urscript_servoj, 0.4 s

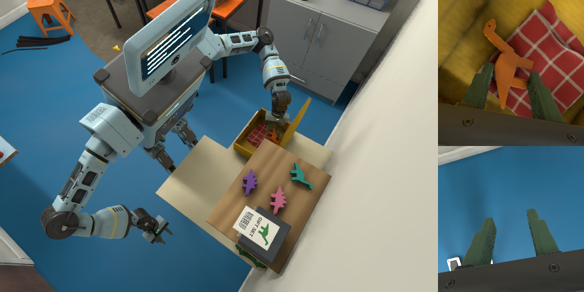R joints 52 80 -92 116 5 -36 -93, 306 -417 682, 43 0 -90, -1 -100 -1, 40. L joints 76 68 -78 109 -100 54 -26, 445 304 805, 16 -34 -93, -90 -44 1, 43. Torso joints 445. Base. Camera 639 -373 1936, -30 35 -89, 80 59 -3
servoj([0.9023, 1.3982, -1.6007, 2.0298, 0.0823, -0.6280, -1.6241]) # right
rq_move(163) # right
servoj([1.3206, 1.1830, -1.3674, 1.8947, -1.7479, 0.9366, -0.4534]) # left
rq_move(155) # left
set_torso([0.445])
set_base([0.000, 0.000, 0.0000])

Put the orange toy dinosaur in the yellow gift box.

servoj([1.3054, 1.1688, -1.3725, 1.8735, -1.7573, 0.9211, -0.4605]) # left
rq_move(129) # left
